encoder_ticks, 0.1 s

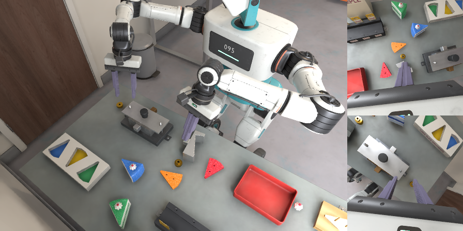R joints 109 47 -91 97 -82 91 11, 513 -222 120, 20 5 -98, 63 -77 9, 56. L joints 110 34 -88 102 -86 89 73, 499 107 138, 30 -7 -95, 6 -99 9, 0. Torso joints 213. Camera 833 434 832, -41 -47 -78, -72 70 -5
3292,2584,1008,3157,1110,3083,2172,56,3297,2432,1047,3208,1070,3060,2879,0,213

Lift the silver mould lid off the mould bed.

3308,2557,1027,3237,1086,3044,2415,56,3298,2505,1056,3296,1040,3044,2747,0,213
